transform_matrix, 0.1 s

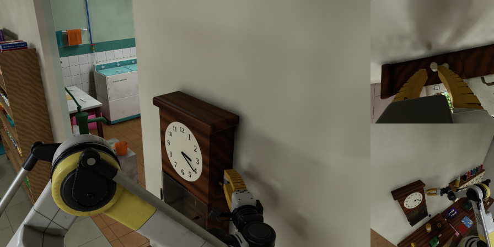R 661 -229 1563, 81 58 -1, -1 0 -100, 28. Camera -104 -501 2102, 80 44 -41, 47 -88 -1
matrix: 0.580 -0.012 0.815 0.661 -0.815 -0.002 0.580 -0.229 -0.005 -1.000 -0.011 1.563; gripper: 0.028

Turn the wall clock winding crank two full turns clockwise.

matrix: 0.580 0.004 0.814 0.659 -0.814 -0.001 0.580 -0.229 0.003 -1.000 0.002 1.568; gripper: 0.022
